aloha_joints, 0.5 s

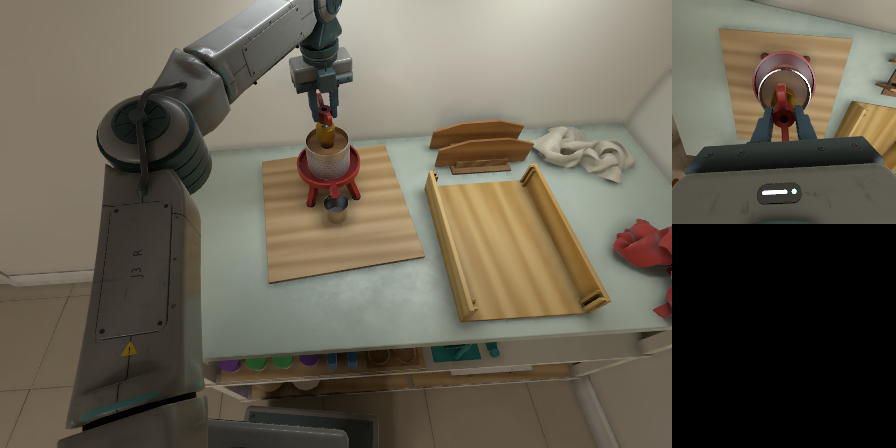R joints -21 79 -86 52 -101 -94 -54, 738 -51 1017, 0 0 -100, 38 -93 0, 29. Torso joints 583. Camera 151 -135 1470, 56 7 -83, 7 -100 -4
[-0.366, 1.370, -1.509, 0.914, -1.766, -1.648, -0.936, 0.27, 0.583]

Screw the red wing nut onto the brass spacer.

[-0.365, 1.396, -1.557, 0.911, -1.719, -1.671, -0.140, 0.58, 0.584]
